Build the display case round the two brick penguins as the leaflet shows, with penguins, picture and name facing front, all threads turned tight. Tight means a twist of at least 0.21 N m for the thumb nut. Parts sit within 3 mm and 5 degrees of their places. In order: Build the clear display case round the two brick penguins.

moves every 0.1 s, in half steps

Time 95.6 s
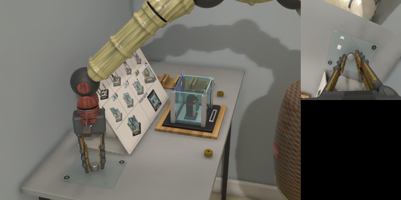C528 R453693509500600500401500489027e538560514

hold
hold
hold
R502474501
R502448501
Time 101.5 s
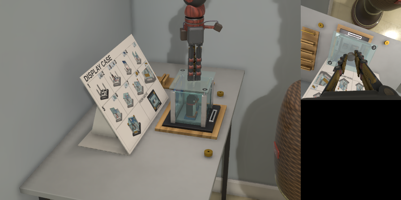C528 R535654584500600500506499400026e596509546

R503506499
R503506499
R503506497
R503506497
R503506499
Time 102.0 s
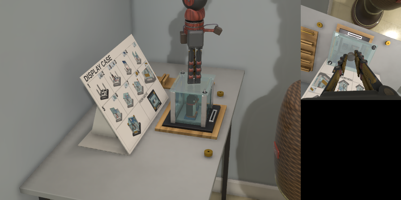C528 R535657584500600499506499400026e594510547

R503506499
R501504498
R501496498
hold
hold
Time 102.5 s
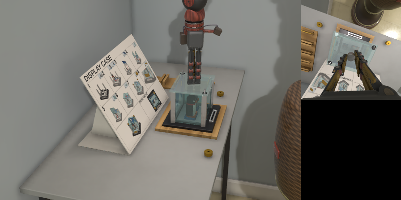C528 R535657584500600500506500400026e594510547

hold
hold
hold
R503496499500500500519
hold
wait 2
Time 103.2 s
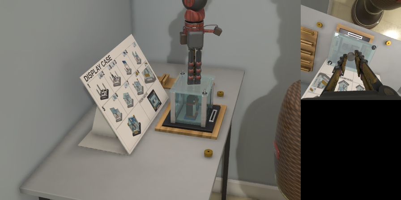C528 R535657584500600500506499400031e594510547

hold
hold
hold
hold
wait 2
R503476497
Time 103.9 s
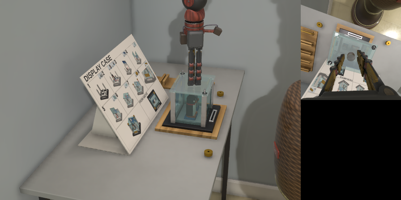C528 R535657584501600499506499400045e594510547

R505452493500500500505
R505434474
R510438448500496500500
R514464418500494500500
R515494399500492500500
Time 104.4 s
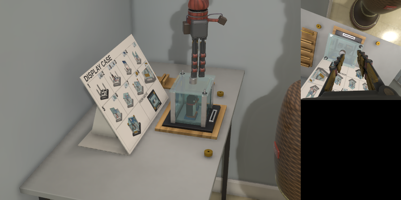C528 R537645572500600500509500400049e603503538

R516510389500490500500
R516512389498490499500
R516512389498492499500
R518512390497492501500
R517522392497490501500
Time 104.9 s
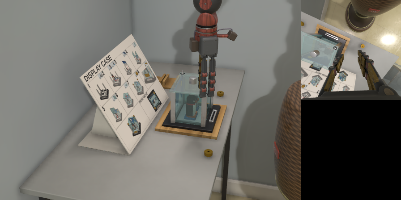C528 R541649543500600501517501401050e608501527

R517534398497492501500
R514556412498492499500
R512576430
R506594460
R502602484497498501500
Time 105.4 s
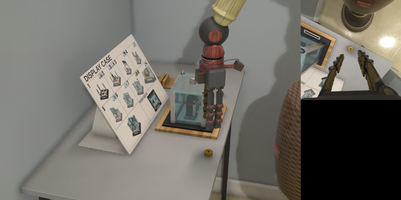C528 R543667525501600501522501402050e598507522

R503594499
R504578501
R503556503
R504538501
R501518503
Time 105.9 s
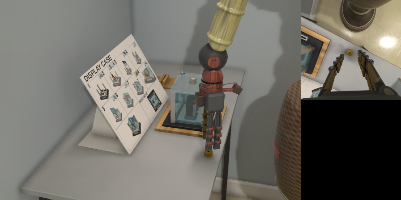C528 R543684525500600500522500402050e584518522

hold
hold
hold
R502498501
hold
R501498503
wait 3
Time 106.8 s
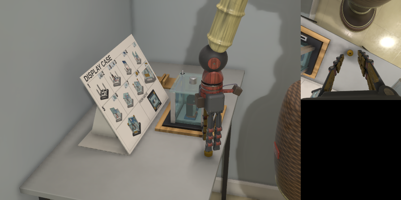C528 R543684525500600500522500402050e583518523

R501512504
R502528507
R502536505
R501534503500500500467
R504528501
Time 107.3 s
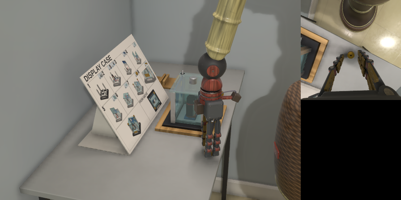C528 R543691526501600500522500402050e577523523

R502520501499500502500
R502508501
hold
hold
hold
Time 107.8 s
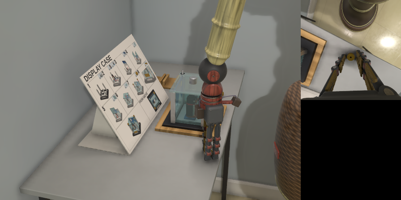C528 R543694526500600500522500402035e576526524

hold
hold
hold
R501478503
R501454503
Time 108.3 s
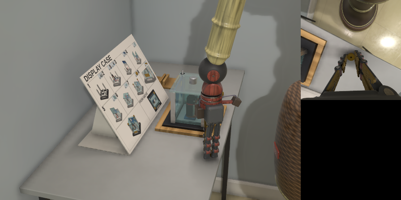C528 R543693526500600500522500402025e577525524

R502426511500498500500
R502410520500494500500
R501404534500490500500
R500406547501486498500
R500410559501482498500
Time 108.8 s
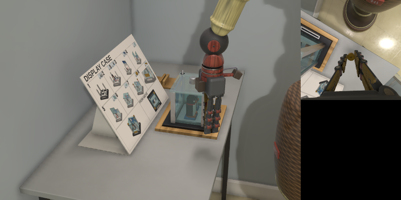C528 R543672532499600500529500404025e593510526

R499414568501480498500
R501418575501478498500
R503420575501478498500
R501420575501478498500
R501422575503476499500
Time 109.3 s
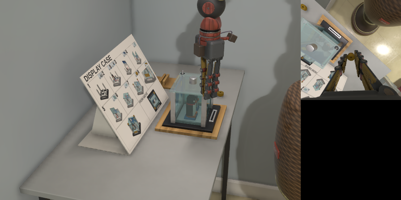C528 R543651550500600499546499411025e607502529

R501436575503476499500
R501458570503480499500
R498498546503486499500
R500530519
R501536503
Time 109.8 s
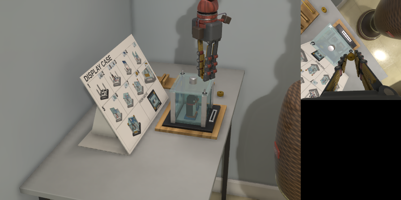C528 R543645564501600500559499419025e608501533

R503524499
R504514499
R504512499
R502508501
hold
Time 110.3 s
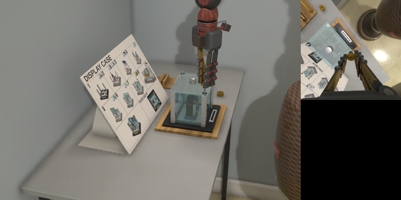C528 R543650564500600500559500419025e605503534

hold
R503496499
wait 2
R503496499
hold
R503496499
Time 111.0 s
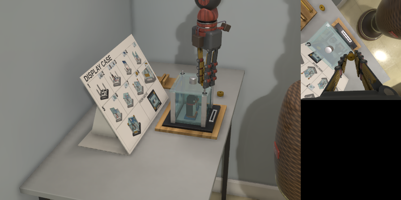C528 R543650564500600500559500419025e606502534

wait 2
R503498499
R502504501
R502506501
R502508501
R502506501
